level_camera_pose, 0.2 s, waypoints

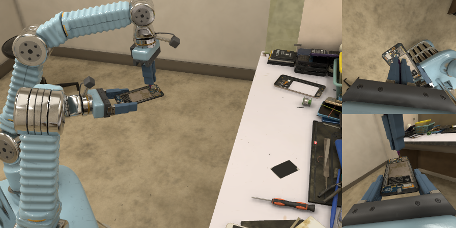R -177 679 944, 89 21 40, 41 0 -91, 75. L -105 621 967, 0 100 0, -35 0 -94, 7. Camera 695, -4 62 78, 100 6 0
R456670486589521540541500409075 L474655492500600500465500406007

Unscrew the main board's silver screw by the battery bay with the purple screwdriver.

R456669486590520540540500409065 L474655492500600500454500411000
